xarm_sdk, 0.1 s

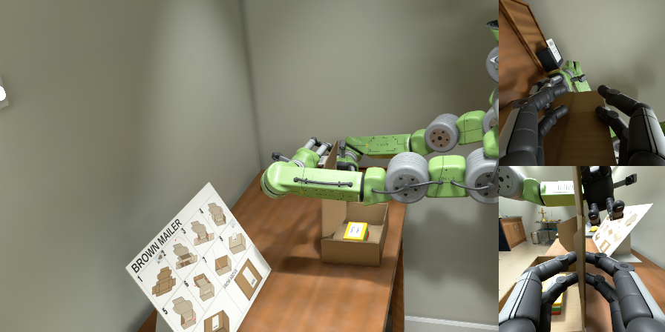R 550 -59 924, 5 99 -9, 100 -4 5, 3, tips 19 -13 144, 18 7 143, -18 7 144, -18 -12 143. L 575 -24 1035, -18 -97 -15, -34 -8 94, 45, tips 19 31 146, 18 -30 147, -18 -31 147, -18 30 147. Base. Camera 189 1411 1638, 36 -85 -38, -93 -34 -12
right.set_servo_cartesian([550.3, -59.0, 924.3, 149.9, -84.1, 117.4])
right.set_gripper_position(21)
right.move_thumb(18.6, -12.5, 143.7)
right.move_index(18.4, 6.6, 143.2)
right.move_middle(-18.4, 6.7, 143.5)
right.move_ring(-18.4, -11.7, 143.3)
left.set_servo_cartesian([575.0, -23.8, 1034.6, 98.9, -18.6, -13.2])
left.set_gripper_position(305)
left.move_thumb(18.9, 30.8, 146.5)
left.move_index(18.4, -30.5, 146.6)
left.move_middle(-18.4, -30.7, 147.0)
left.move_ring(-18.4, 30.4, 146.8)
base.move(0.0, 0.0, 0.0)

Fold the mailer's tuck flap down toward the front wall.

right.set_servo_cartesian([550.7, -58.7, 923.8, 151.1, -84.0, 116.1])
right.set_gripper_position(0)
right.move_thumb(18.5, 6.5, 133.5)
right.move_index(18.4, -19.2, 127.2)
right.move_middle(-18.4, -23.2, 122.6)
right.move_ring(-18.4, 14.7, 129.1)
left.set_servo_cartesian([565.4, -24.9, 1035.8, 99.9, -22.5, -14.8])
left.set_gripper_position(304)
left.move_thumb(18.9, 30.1, 146.3)
left.move_index(18.4, -29.7, 146.4)
left.move_middle(-18.4, -31.1, 146.9)
left.move_ring(-18.4, 30.8, 146.9)
base.move(0.1, 0.0, 0.0)
